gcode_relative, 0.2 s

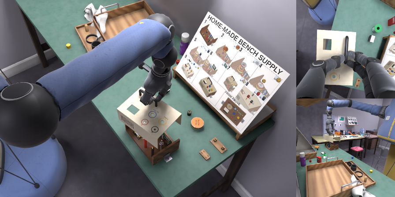R 775 -326 234, -8 17 -98, 81 59 3, 3, tips 0 -13 177, 15 13 177, -15 13 178. Base. Camera 608 -993 1159, 13 58 -80, 98 -22 0

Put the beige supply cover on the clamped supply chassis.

G91 G1 X10.1 Y-12.4 Z-14.2 A-0.1 B2.1 C-8.1 S0.0
